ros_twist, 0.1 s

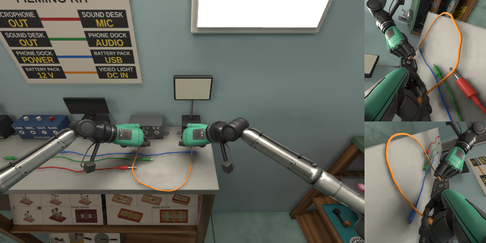R 576 -32 25, 56 4 -83, 1 100 6, 0, tips 17 37 107, 19 53 109, 7 44 66, -10 42 59, -21 40 53. L 575 159 24, 56 -5 -83, 0 100 -5, 0, tips 17 -37 107, 19 -53 109, 7 -45 66, -10 -41 59, -21 -41 53. Base. Head 0 34. Camera 126 0 498, 78 0 -63, 0 -100 0

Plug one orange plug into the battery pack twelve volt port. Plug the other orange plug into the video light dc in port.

right_twist: {linear: {x: 0.030, y: -0.003, z: -0.021}, angular: {x: 0.00, y: 0.00, z: 0.00}}
right_gripper: {position: 0.000}
right_thumb: {thumb_x: 0.000, thumb_y: 0.000, thumb_z: 0.000}
right_index: {index_x: 0.000, index_y: 0.000, index_z: 0.000}
right_middle: {middle_x: 0.000, middle_y: 0.000, middle_z: 0.000}
right_ring: {ring_x: 0.000, ring_y: 0.000, ring_z: 0.000}
right_little: {little_x: 0.000, little_y: 0.000, little_z: 0.000}
left_twist: {linear: {x: 0.030, y: -0.036, z: -0.002}, angular: {x: 0.00, y: 0.00, z: 0.00}}
left_gripper: {position: 0.001}
left_thumb: {thumb_x: 0.000, thumb_y: 0.000, thumb_z: 0.000}
left_index: {index_x: 0.000, index_y: 0.000, index_z: 0.000}
left_middle: {middle_x: 0.000, middle_y: 0.000, middle_z: 0.000}
left_ring: {ring_x: 0.000, ring_y: 0.000, ring_z: 0.000}
left_little: {little_x: 0.000, little_y: 0.000, little_z: 0.000}
cmd_vel: {linear: {x: 0.000, y: 0.000}, angular: {z: 0.00}}
head: {pan: 0.00, tilt: 0.00}
